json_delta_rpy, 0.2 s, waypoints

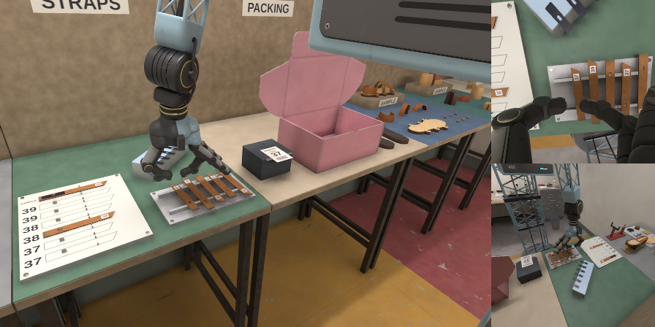R 611 122 81, 12 -4 -99, -28 -96 0, 19, tips 0 -22 158, 30 123 158, 0 20 160, -30 125 157. Base. Camera 12 442 496, 64 -60 -49, -66 -75 5

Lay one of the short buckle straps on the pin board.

{"arm": {"position": {"x": 0.5, "y": -4.4, "z": -8.6}, "rotation": {"roll": -2.5, "pitch": 3.5, "yaw": 3.9}, "thumb": {"thumb_x": 0.0, "thumb_y": -0.1, "thumb_z": 0.1}, "index": {"index_x": 0.0, "index_y": 1.7, "index_z": -1.7}, "middle": {"middle_x": 0.0, "middle_y": 0.6, "middle_z": -0.1}, "ring": {"ring_x": 0.0, "ring_y": -0.6, "ring_z": 0.8}}}
